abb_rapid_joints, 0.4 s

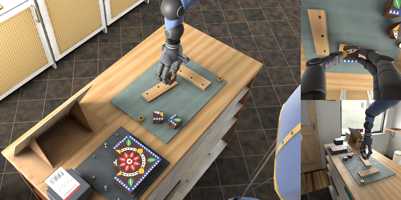R joints 97 57 -119 120 -68 -9 84, 609 -353 105, 1 -1 -100, 41 91 0, 39, tips 0 -32 176, 15 30 178, -15 30 178. Torso joints 841. Base. Camera 396 609 1189, 18 -58 -79, -95 -31 1
MoveAbsJ [97.0,56.8,-118.8,119.6,-68.3,-8.5,84.4], vmax, fine, tool0;
g_MoveTo 39.4;
Set_thumb [0.0,-31.6,176.1];
Set_index [15.2,30.2,178.0];
Set_middle [-15.2,30.4,177.7];
Set_torso [841.0];
Set_base [0.0,0.0,0.0];

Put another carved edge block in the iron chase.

MoveAbsJ [95.2,44.8,-116.2,117.1,-68.1,-7.1,93.7], vmax, fine, tool0;
g_MoveTo 24.0;
Set_thumb [0.0,-17.9,172.1];
Set_index [15.2,18.7,175.0];
Set_middle [-15.2,18.9,174.6];
Set_torso [841.8];
